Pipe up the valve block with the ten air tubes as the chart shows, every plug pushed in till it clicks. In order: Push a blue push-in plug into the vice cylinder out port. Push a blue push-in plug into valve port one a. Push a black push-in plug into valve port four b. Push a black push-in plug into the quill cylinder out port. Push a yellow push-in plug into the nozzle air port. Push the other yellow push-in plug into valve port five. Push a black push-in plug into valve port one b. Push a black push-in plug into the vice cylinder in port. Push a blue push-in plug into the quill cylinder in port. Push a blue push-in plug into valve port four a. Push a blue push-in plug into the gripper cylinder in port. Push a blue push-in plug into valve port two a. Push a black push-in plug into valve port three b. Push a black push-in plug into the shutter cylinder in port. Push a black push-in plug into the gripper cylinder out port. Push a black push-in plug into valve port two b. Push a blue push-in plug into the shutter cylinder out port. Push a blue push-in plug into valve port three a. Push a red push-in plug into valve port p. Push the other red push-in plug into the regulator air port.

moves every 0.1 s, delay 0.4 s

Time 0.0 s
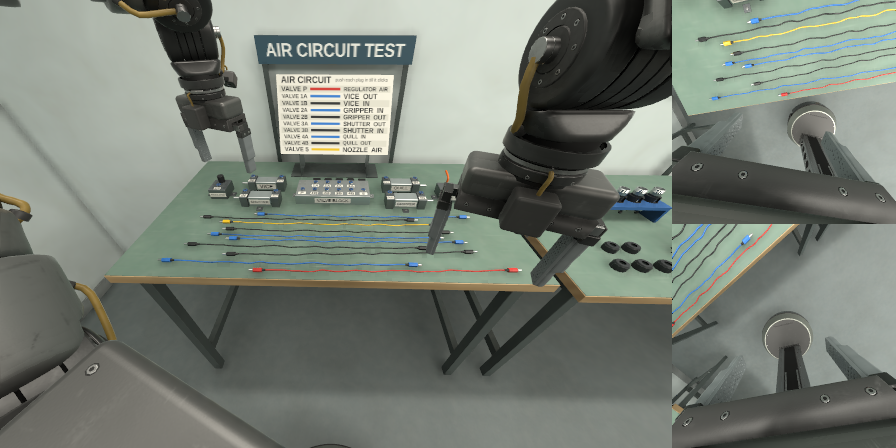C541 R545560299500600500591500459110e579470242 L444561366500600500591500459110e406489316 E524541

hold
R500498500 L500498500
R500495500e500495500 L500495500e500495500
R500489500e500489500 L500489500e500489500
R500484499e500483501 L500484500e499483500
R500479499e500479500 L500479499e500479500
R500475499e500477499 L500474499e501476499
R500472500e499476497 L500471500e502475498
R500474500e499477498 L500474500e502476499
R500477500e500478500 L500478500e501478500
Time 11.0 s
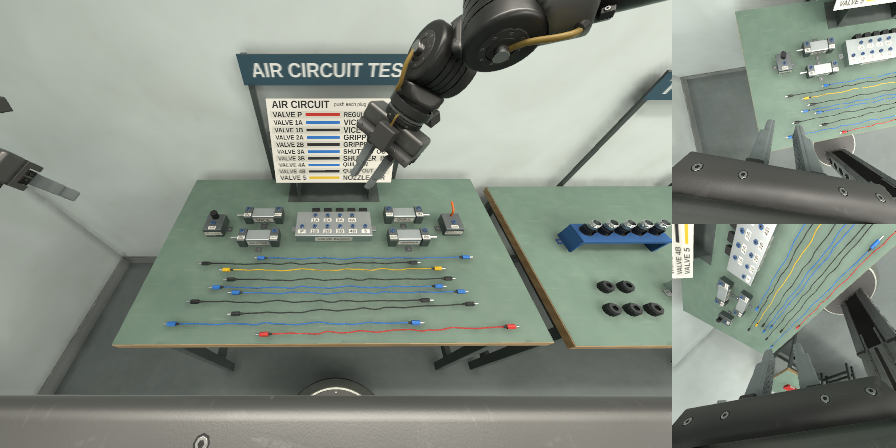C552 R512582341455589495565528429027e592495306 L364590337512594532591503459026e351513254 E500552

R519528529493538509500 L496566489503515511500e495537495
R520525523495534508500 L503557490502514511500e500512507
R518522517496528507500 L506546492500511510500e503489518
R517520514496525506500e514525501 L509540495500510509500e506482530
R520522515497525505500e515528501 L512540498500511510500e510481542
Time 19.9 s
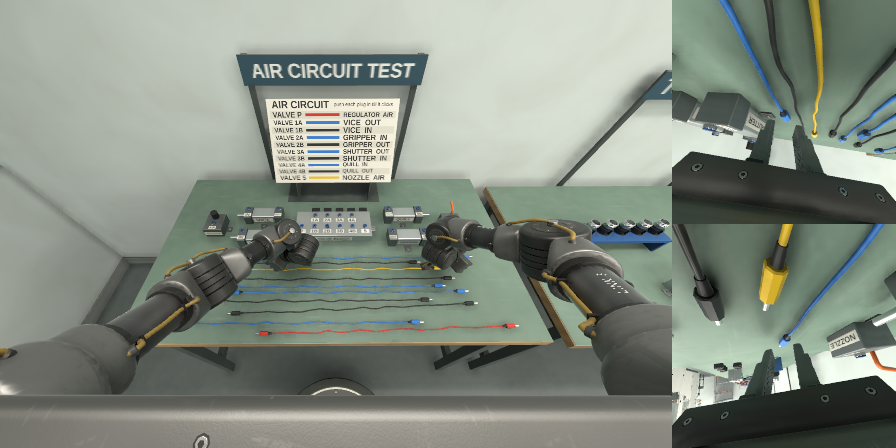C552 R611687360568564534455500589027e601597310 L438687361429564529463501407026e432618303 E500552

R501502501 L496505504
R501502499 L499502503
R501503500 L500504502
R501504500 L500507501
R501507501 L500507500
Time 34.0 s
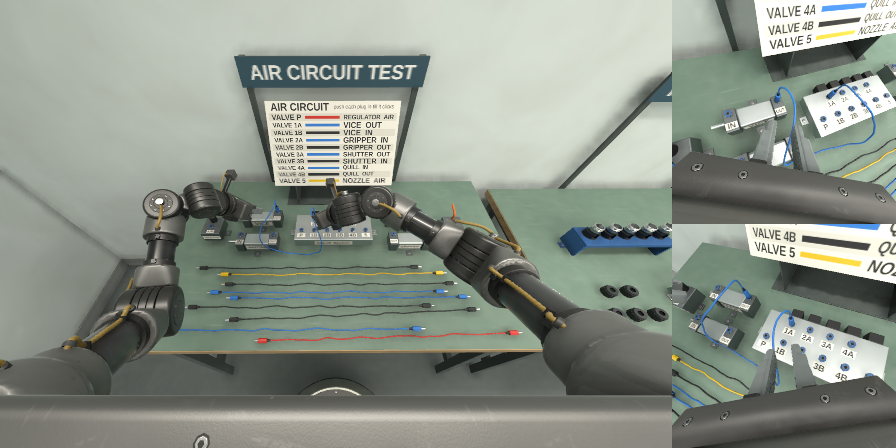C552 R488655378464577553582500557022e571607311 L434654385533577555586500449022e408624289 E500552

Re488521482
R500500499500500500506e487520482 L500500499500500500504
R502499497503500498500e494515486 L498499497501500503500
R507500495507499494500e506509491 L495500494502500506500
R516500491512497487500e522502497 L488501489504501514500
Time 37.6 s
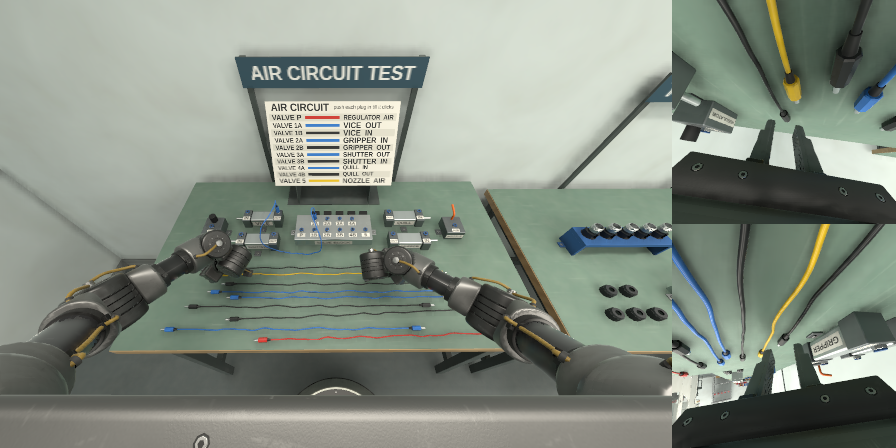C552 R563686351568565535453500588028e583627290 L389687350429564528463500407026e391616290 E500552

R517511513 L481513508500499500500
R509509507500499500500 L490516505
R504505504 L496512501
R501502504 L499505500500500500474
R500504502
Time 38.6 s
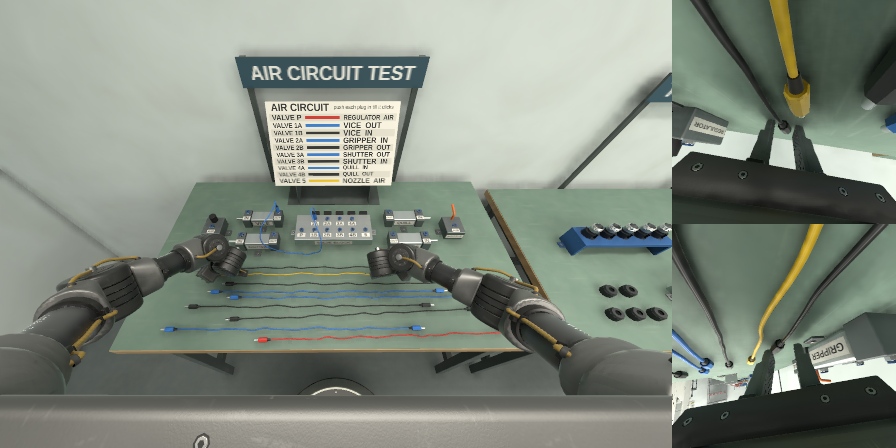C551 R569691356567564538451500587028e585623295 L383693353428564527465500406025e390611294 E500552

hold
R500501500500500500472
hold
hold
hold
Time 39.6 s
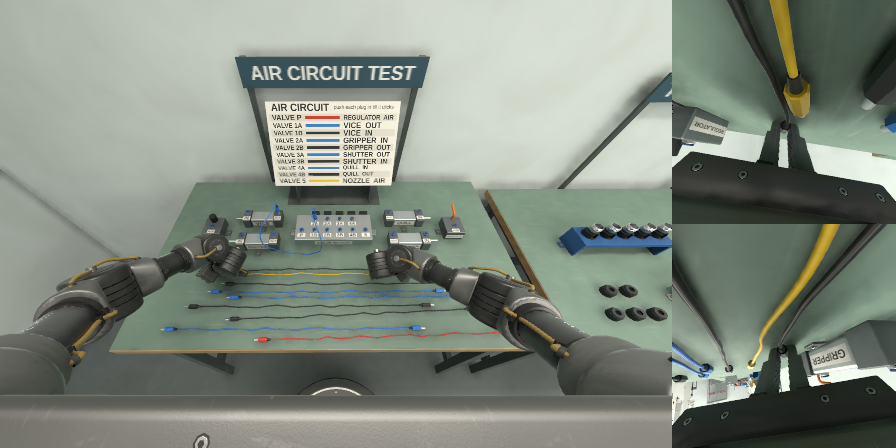C551 R569693357567564538451500587012e584622295 L383693353428564527465500406012e390611294 E500552

R505465517510504509500 L520464508515500492500
R509455529516506515500 L532455514524500486500
R511451538520508521500 L542451518529501480500
R510452543521510526500 L552452521529501474500
R507456543521510528500 L558456522526502469500
R503462542520511530500 L564462524521502465500
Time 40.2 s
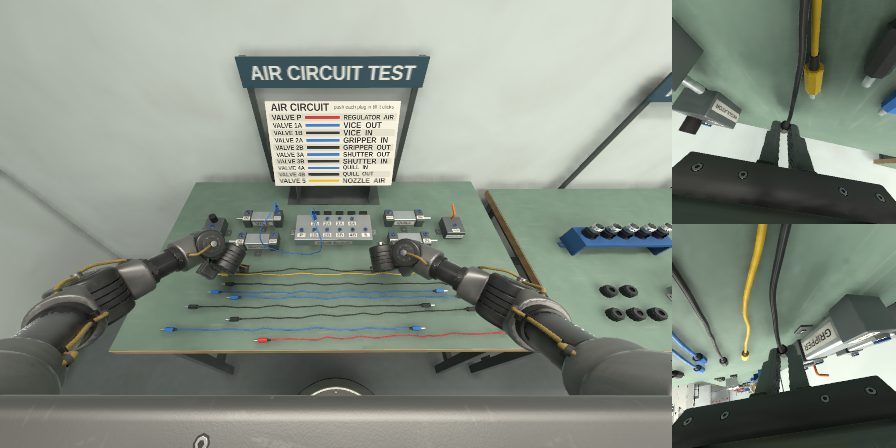C552 R569684360564566540454491588012e589622294 L387684355432565534465512407012e386611291 E500552

R499467539518511531500 L568468522515503463500e493479511
R495475535515511532500 L571474521509502462500e504494510
R491480532513511532500 L574478521505501462500e513505510
R488487528509511531500 L575485520500499463500e524514511
R486491526507511531500 L576490519496498464500e531516514
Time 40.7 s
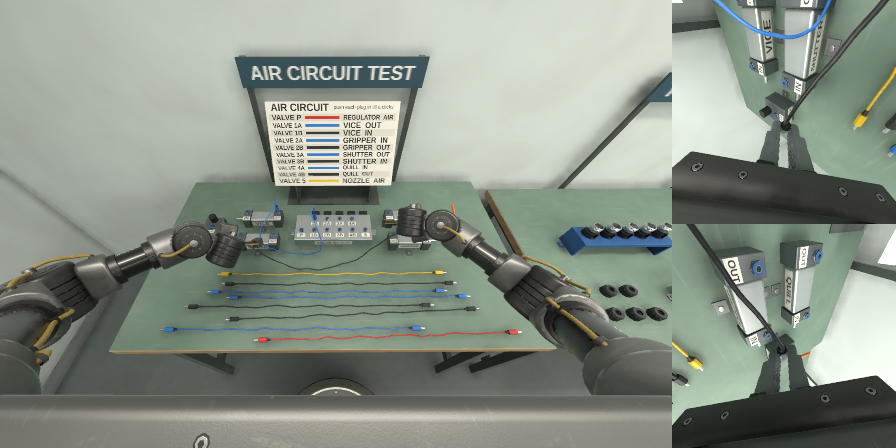C552 R573662380541572555484446583012e601616294 L413662365463567565483564425012e376602290 E500552

R484495523505512531500 L576494517493496465500e539517516
R483497520502512530500 L576496516491494467500e545516518
R482498516500512529500 L575497514489491470500
R481499515498513529500 L575498514487490473500
R481500513496513528500 L575499513486488476500
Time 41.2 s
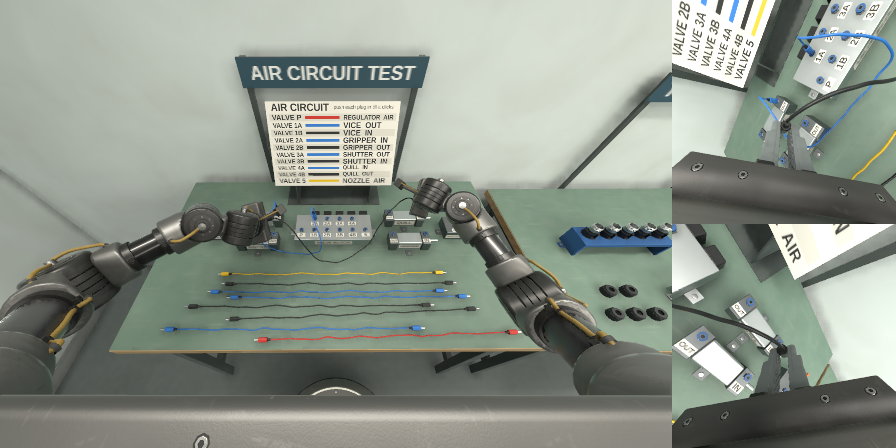C551 R569652396512575565534435569012e596620293 L449652375507572569527565429012e384604296 E500552

R482500512494513526500 L572499512486486480500
R483502510492513524500 L569502510487485483500
R485505508492512521500 L561506509489486487500
R489517505493509516500 L546518506492489492500
R492528503495506510500 L529529504494493496500
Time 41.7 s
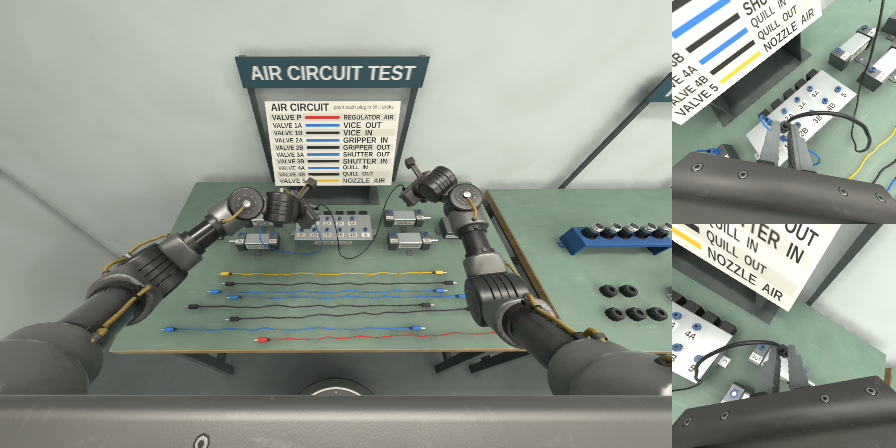C552 R559651406485575564578469555012e577621298 L491651384536574557566523429012e418612306 E500552

R496539501 L513540502497496498500
R498542500500501501500 L503542501
R500535500 L498536500
R500523499500500500500 L498524499
R501510499 L499512499
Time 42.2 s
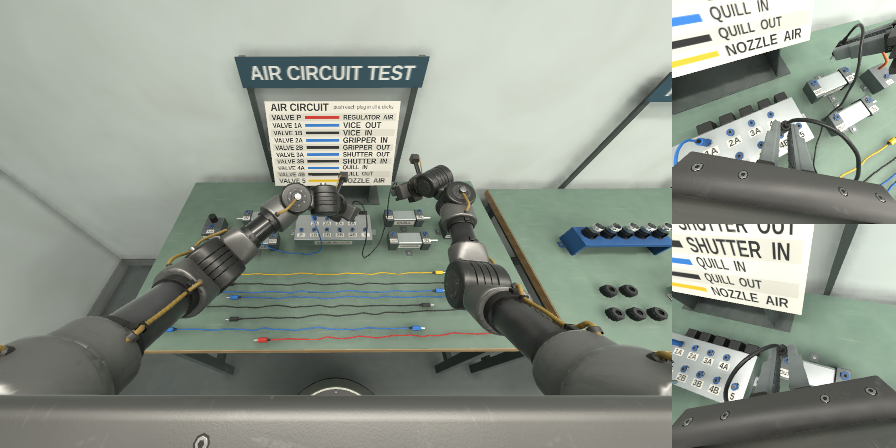C552 R553658409473576559590498543012e571618302 L514658387538576552580501440012e438612308 E500552

hold
hold
R500500500
hold
hold
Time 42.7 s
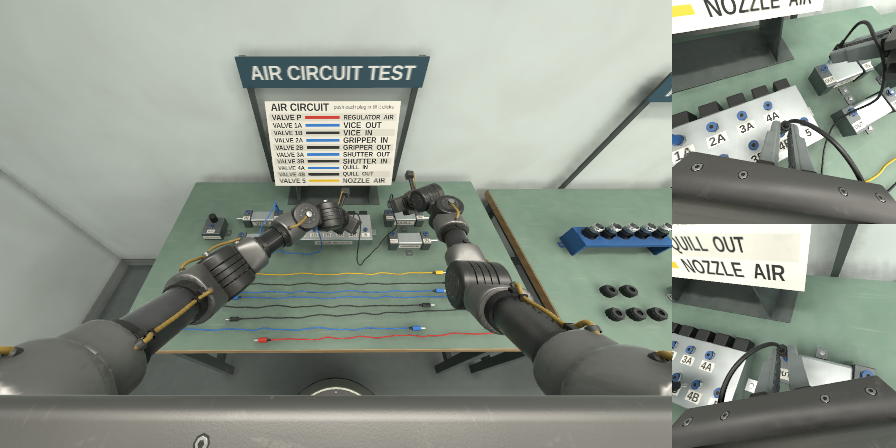C552 R553672409473576558591500543012e572618302 L515673387538576552581500442012e442614306 E500552

R500504500 L499505500
R500509500 L499510500
R500512500 L500513500
R500512500 L500512501
R500508499 L500508500
hold
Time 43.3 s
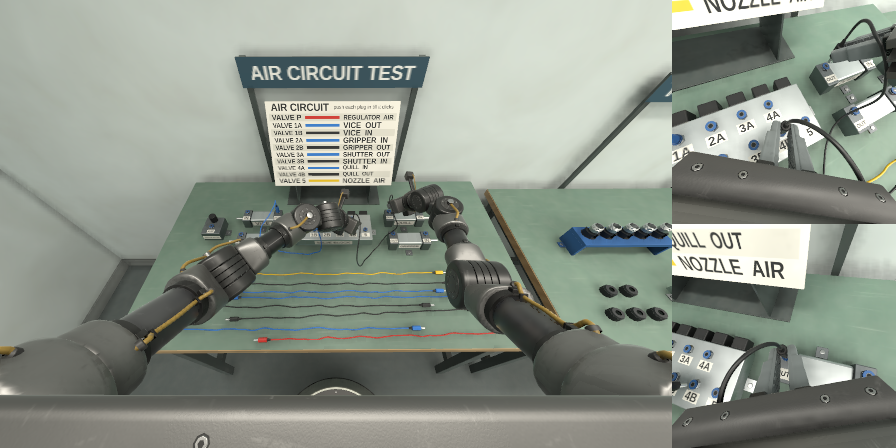C552 R553674409473577558590500543012e572618302 L515674387538577552581500441012e442615306 E500552

hold
hold
R500509500 L499508500
R500514500 L499513500
R500516500 L499516501
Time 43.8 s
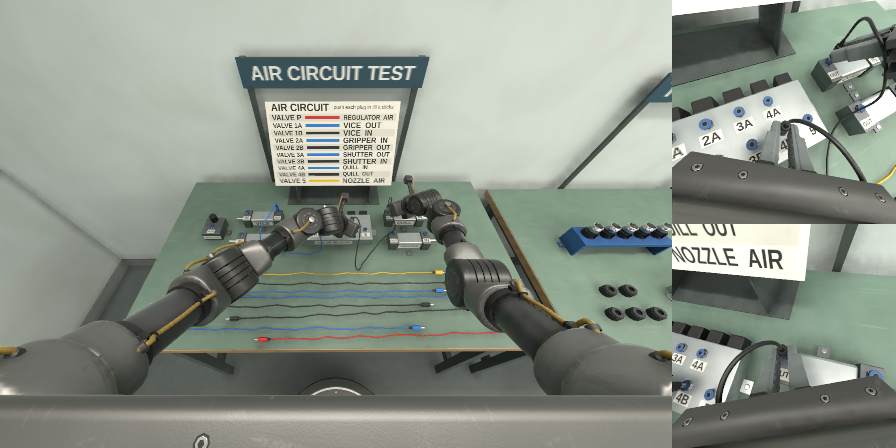C551 R553677410473576559590500543012e572617303 L515678388538576553581500441012e444615306 E500552

R500517500 L499517501
R500517500 L499517501
R500514500
hold
hold
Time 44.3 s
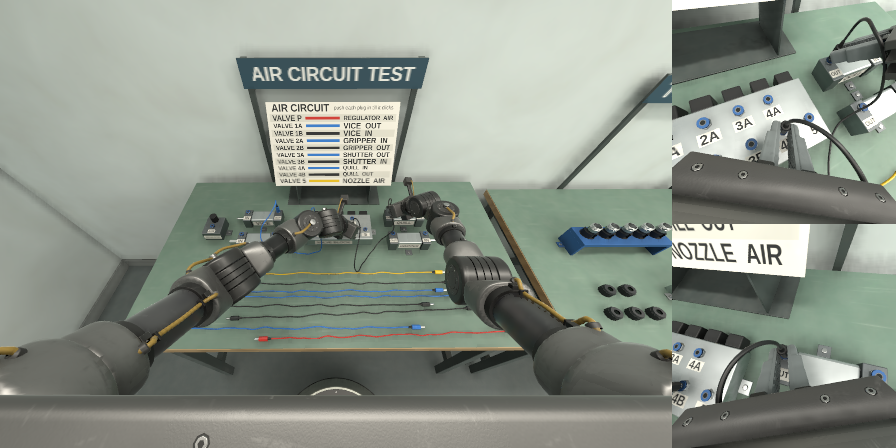C551 R553679411473575560591499542012e572616306 L516680389539575554581500442012e446615307 E500552

R500507500497500499510 L499507501498500502510e499497503
R500502500 L499502501
R500501500 L499501501
R500500500499500500500
hold
hold
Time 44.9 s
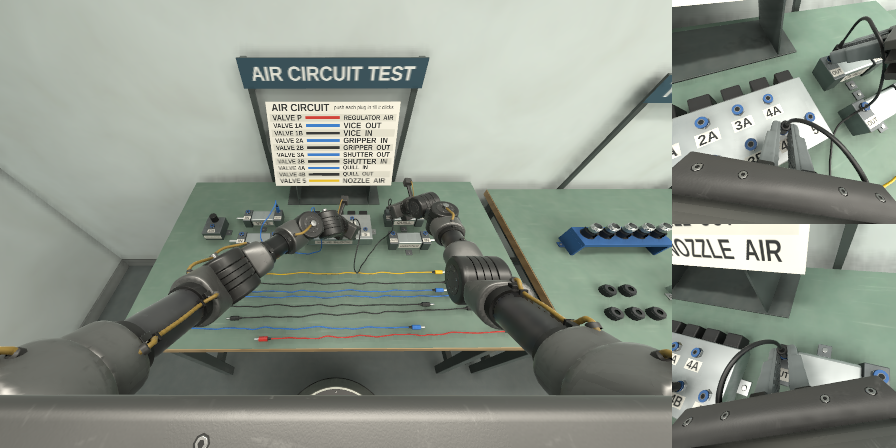C551 R553679409473576559590499543016e572617304 L515680388538575553581500441012e444615305 E500552

R500501501
hold
hold
L500499499
L500499499
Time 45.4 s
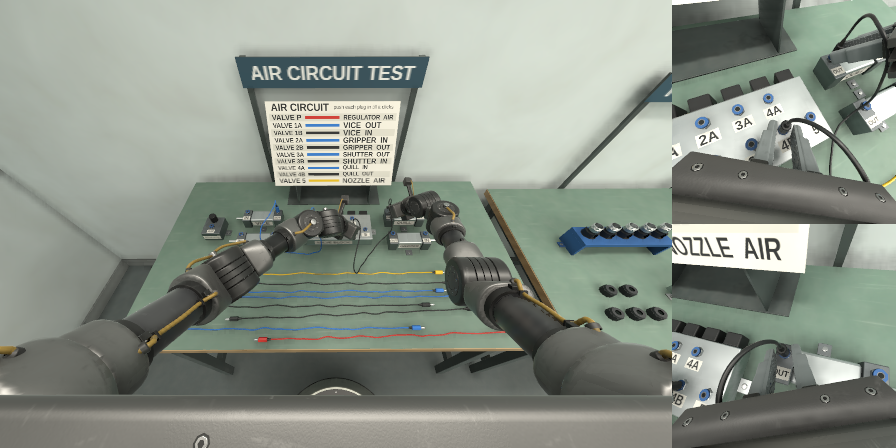C552 R553679409473576558590500543022e572617304 L515680387538576553581500442022e444615305 E500552

hold
hold
hold
hold
R502492495 L497492495
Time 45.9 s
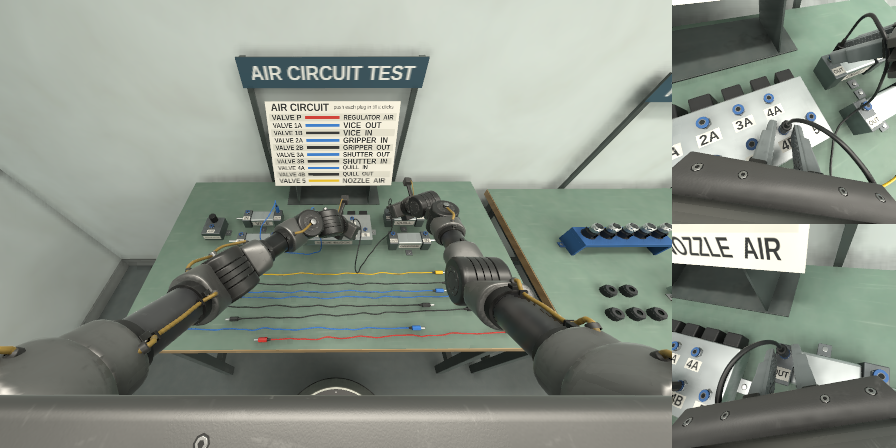C551 R553679409473576558590500543022e572617304 L515680387537576553581501442022e444615306 E500552

R504485491 L494485491
R504487491 L495487493e490510492
Le503512488
Le510513486
Le512512486
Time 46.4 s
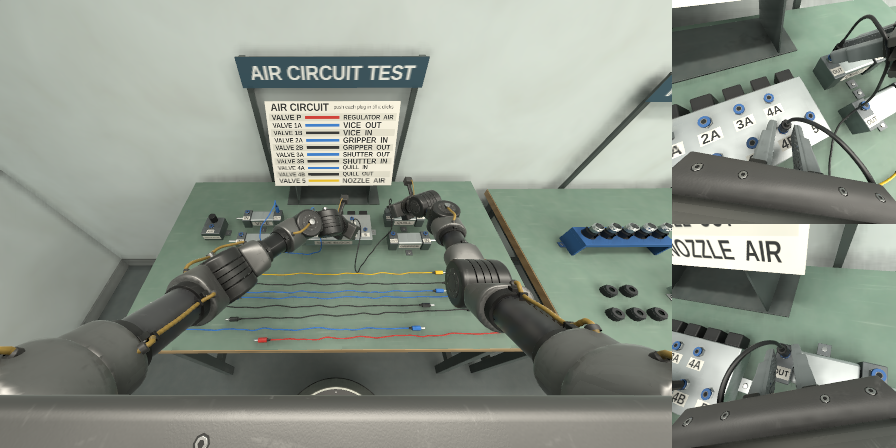C552 R553677407473577558590500543022e572619301 L514677386537576553581501442022e441616304 E500552

Le513512485
Le511510487
Re490503498
Re482504497 L499499499500500500500
Re479504497
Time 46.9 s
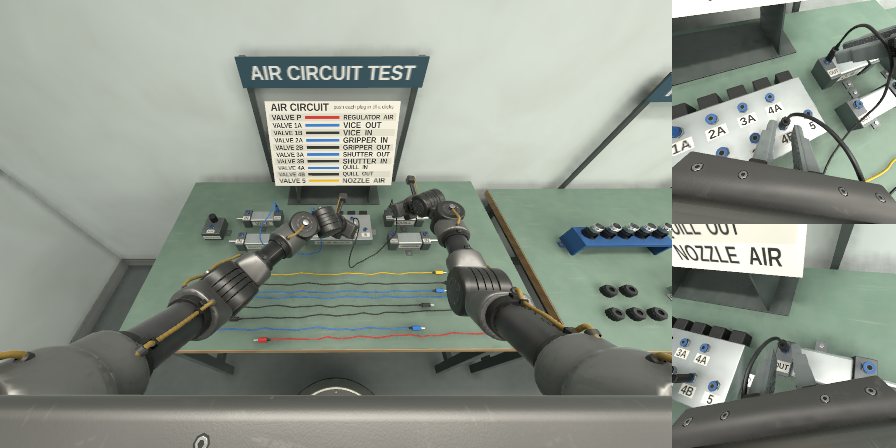C552 R554676406473577558591500543022e572620299 L513676385538576552581500441022e444622298 E500552

Re480502498
R501494497500500499505e480505494 L498494497500500500506
R507475485501499498500e483514483 L490475487501501500500
R513459472502498495500 L478458478502503502500
R516454463503495487500 L463453475506508505500
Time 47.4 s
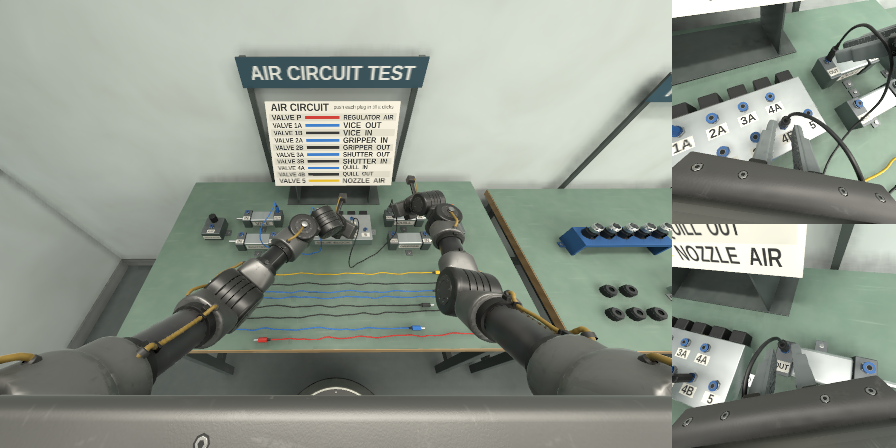C552 R554675407472576558590500543022e567621299 L513676385538576552581500441022e446623296 E500552

R516460459504490478500 L452458476509514510500
R518473459504485470500 L442471478513519517500
R519486459502482465500 L436483480515521523500
R520499459499481463500 L433497476515521529500
R520508458496480464500 L432506472514520533500
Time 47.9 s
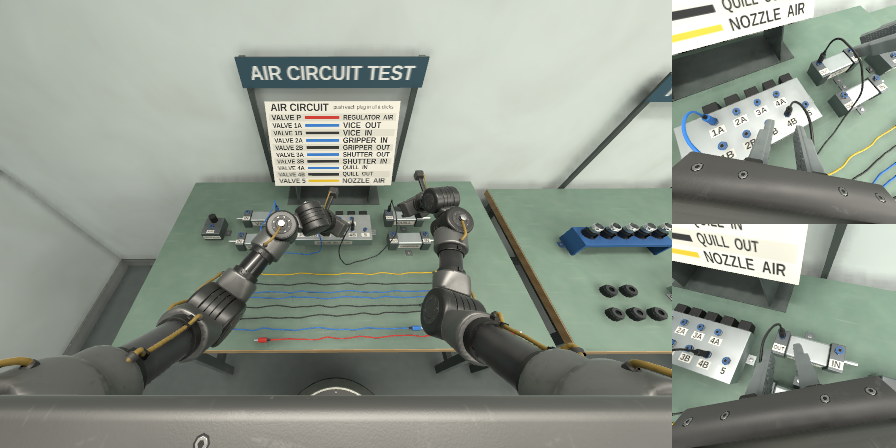C551 R560658393481578560585483549027e561631287 L500658376538575554574510434028e432629290 E500552

R521517459492480465500 L433515469511518537500
R520523462490481467500 L434521469509515539500
R519529466488482469500 L437527471505511539500e441472496
R518533469487482471500 L440531473502509539500e451465506
R517535471485482471500 L440533476498506540500e470471510
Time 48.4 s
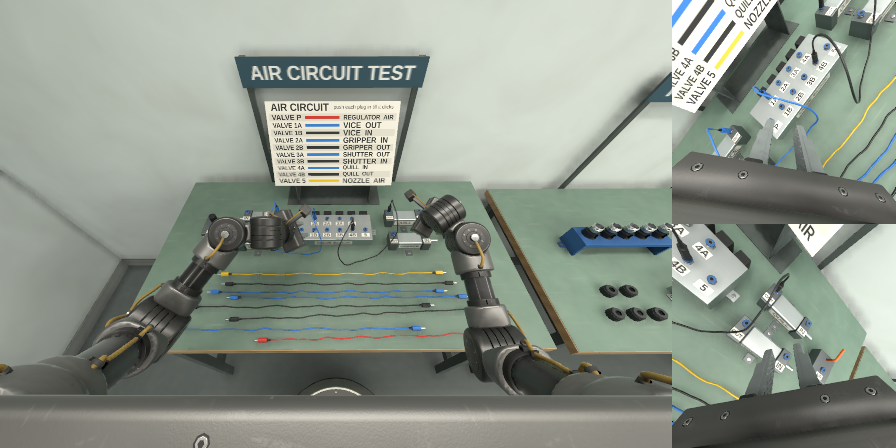C552 R569656374509581557547446570027e580636274 L470656364523575561536552423028e409629284 E500552

R517536471484483470500 L440536476493505541500
R516534473483483470500 L441535479488503541500
R513530476483485471500 L445532484484502539500
R510526479483487472500 L450529488479500535500
R507521482484488474500 L455525492477499531500
